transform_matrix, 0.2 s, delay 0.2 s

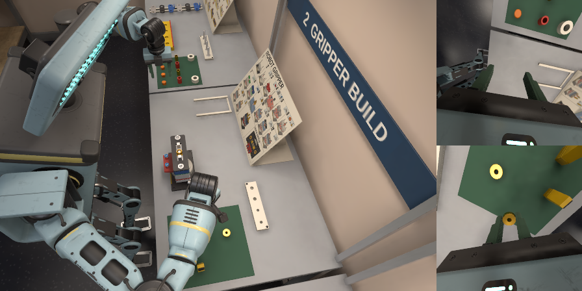R 425 -227 76, 0 0 -100, -72 -70 0, 26. L 328 398 169, 1 0 -100, 100 0 1, 64. Base. Camera 384 -565 971, 13 56 -82, 98 -18 3
right matrix: 0.698 -0.716 0.002 0.425 -0.716 -0.698 -0.004 -0.227 0.004 0.002 -1.000 0.076; gripper: 0.026
left matrix: 0.002 1.000 0.005 0.328 1.000 -0.002 -0.005 0.398 -0.005 0.005 -1.000 0.169; gripper: 0.064
base: 0.000 0.000 0.000

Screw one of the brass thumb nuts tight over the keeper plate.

right matrix: 0.925 -0.380 0.004 0.413 -0.380 -0.925 -0.010 -0.162 0.007 0.008 -1.000 0.152; gripper: 0.001
